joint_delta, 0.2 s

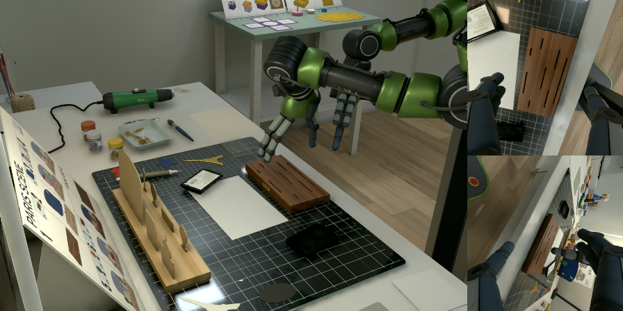R joints -20 -41 121 11 -65 -58, 244 -44 101, 29 79 -55, 6 56 83, 100, tips 0 -59 146, 12 58 147, -12 58 147. L joints -21 -7 106 36 -111 64, 370 42 102, 15 -7 -99, -80 -59 -7, 126, tips 0 73 146, 12 -72 147, -12 -72 147. Torso joints 702. Base. Camera 473 1073 634, 2 -88 -47, -100 -3 0

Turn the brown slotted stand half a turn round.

R508500499503499492501t500500500i500500500m500500500 L498502498500500502499t500501499i500500500 B494511493
